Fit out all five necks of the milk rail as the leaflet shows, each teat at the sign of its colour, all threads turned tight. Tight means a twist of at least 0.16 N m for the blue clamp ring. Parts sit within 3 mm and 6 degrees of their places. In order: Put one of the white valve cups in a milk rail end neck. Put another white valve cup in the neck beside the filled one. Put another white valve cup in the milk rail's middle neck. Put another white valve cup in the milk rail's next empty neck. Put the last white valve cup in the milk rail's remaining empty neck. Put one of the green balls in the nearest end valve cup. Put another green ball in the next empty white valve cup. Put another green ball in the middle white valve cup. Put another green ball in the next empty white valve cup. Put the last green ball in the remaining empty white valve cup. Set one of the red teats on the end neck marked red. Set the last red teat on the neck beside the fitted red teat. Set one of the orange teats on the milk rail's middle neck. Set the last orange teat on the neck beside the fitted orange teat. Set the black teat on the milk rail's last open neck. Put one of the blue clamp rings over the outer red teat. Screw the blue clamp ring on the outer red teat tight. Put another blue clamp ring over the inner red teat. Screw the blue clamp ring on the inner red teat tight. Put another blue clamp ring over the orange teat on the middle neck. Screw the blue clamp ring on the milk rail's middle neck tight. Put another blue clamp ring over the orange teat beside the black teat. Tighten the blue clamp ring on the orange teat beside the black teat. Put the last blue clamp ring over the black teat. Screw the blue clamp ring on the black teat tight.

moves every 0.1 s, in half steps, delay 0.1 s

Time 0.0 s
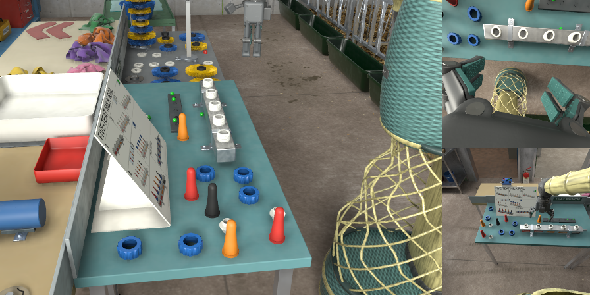C530 R525599575500600500510500599112e610477631

hold
E509500
E532501
E564503
E596505
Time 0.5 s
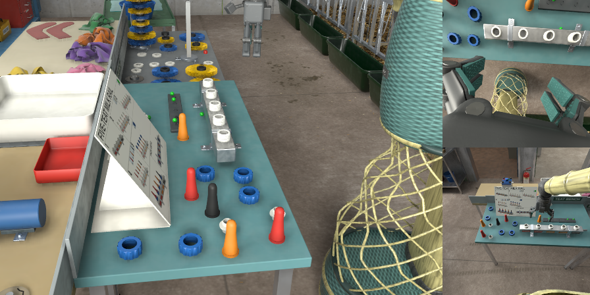C530 R525599575500600500510500599112e610477631

E621506
E636506
E638506
E626506
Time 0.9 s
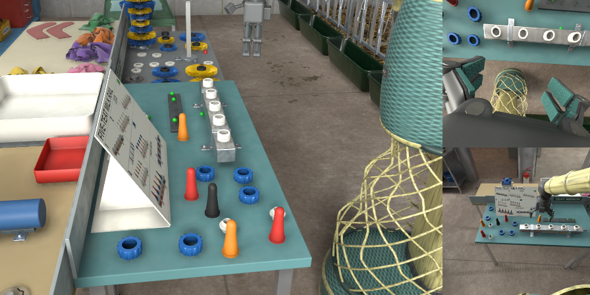C530 R525599575500600500510500599112e610477631

E602505
E567503
hold
hold
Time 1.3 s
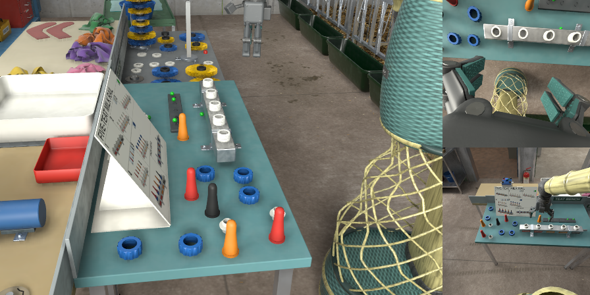C530 R525599575500600500510500599112e610477631

hold
hold
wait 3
E492501
E471502
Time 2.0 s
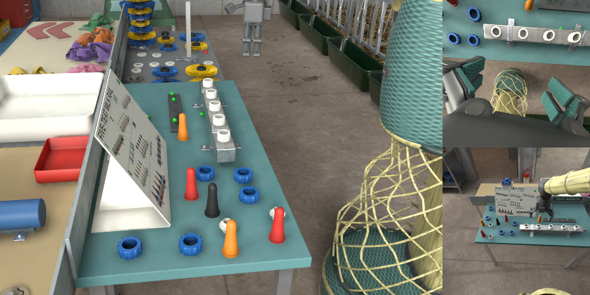C530 R525599575500600500510500599112e610477631

E441504
E409507
E381509
E362510
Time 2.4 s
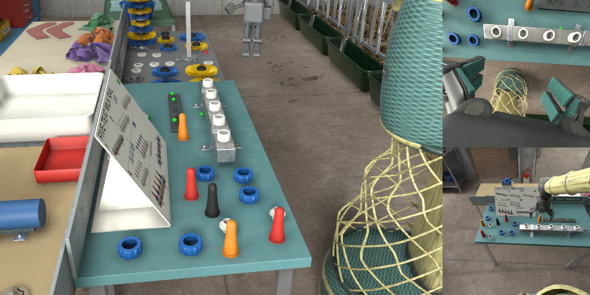C530 R525599575500600500510500599112e610477631

E352511
E354511
E367510
E388508
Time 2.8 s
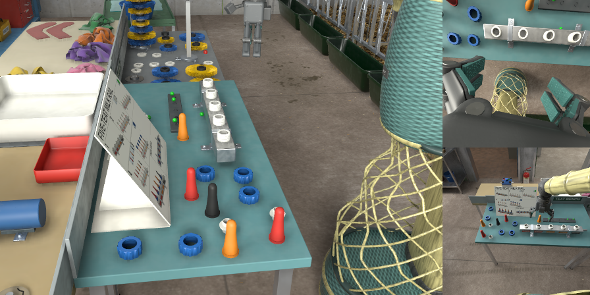C530 R525599575500600500510500599112e610477631

E419506
E453503
hold
hold
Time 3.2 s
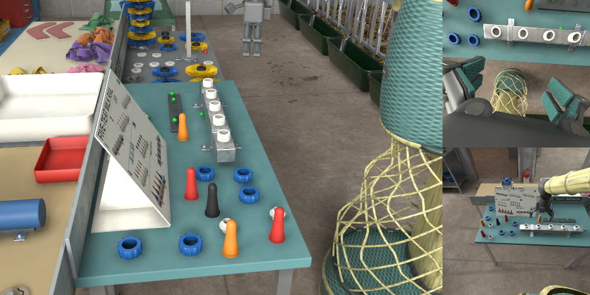C530 R525599575500600500510500599112e610477631

hold
hold
hold
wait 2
B500500505
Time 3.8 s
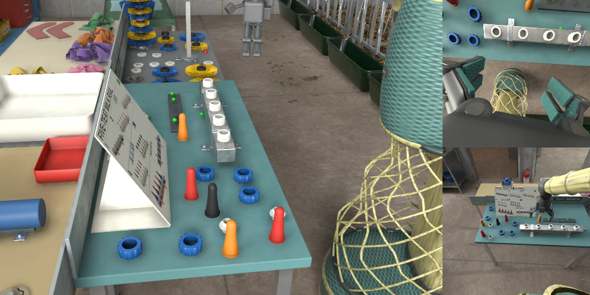C530 R525599575500600500510500599112e610477631

B500500512
B500500520
B500500527
R500500498 B500500535
